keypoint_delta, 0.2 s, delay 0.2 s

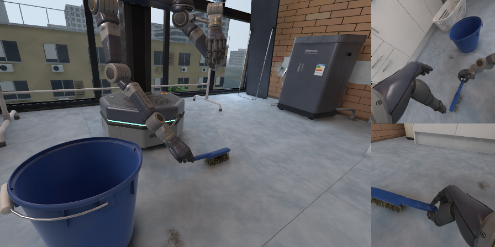R 49 459 713, 45 84 30, 55 0 -83, 6, tips 15 32 123, 16 62 124, 7 43 65, -10 41 58, -21 40 53. L 106 23 814, 0 100 0, 0 0 100, 96, tips 15 12 123, 21 -106 124, 4 -106 125, -13 -107 122, -28 -104 102. Camera 529, 2 37 93, 100 -6 0

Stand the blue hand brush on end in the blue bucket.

R499484499506497497500497507t504533484i506468484m500500498r499501498l500501498 L500500500500500500500500500
